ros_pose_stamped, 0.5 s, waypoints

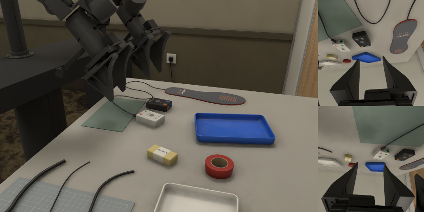R 416 -105 849, 66 8 -75, -13 99 -1, 62. L 433 62 856, 68 -11 -73, 14 99 -2, 56. Camera 816 -656 1129, -41 81 -43, 89 45 0
right_pose: {position: {x: 0.4165, y: -0.1045, z: 0.8491}, orientation: {x: -0.064, y: 0.932, z: 0.020, w: 0.356}}
right_gripper: {position: 0.0623}
left_pose: {position: {x: 0.4332, y: 0.0620, z: 0.8560}, orientation: {x: 0.061, y: 0.928, z: -0.033, w: 0.367}}
left_gripper: {position: 0.0556}

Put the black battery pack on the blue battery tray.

right_pose: {position: {x: 0.4227, y: -0.0036, z: 0.8345}, orientation: {x: -0.030, y: 0.931, z: 0.004, w: 0.363}}
left_pose: {position: {x: 0.4199, y: 0.1670, z: 0.8823}, orientation: {x: 0.068, y: 0.949, z: -0.030, w: 0.306}}
